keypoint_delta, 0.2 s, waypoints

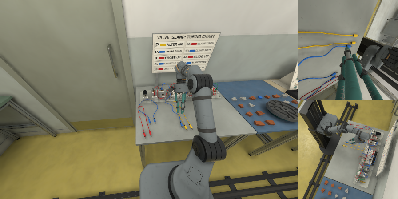R 229 555 454, 5 82 -57, 89 -29 -35, 28. Base. Head -5 44. Camera 635, 0 69 72, 100 0 0

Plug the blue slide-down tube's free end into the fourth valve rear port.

R501515489500493487500491489 B500500500
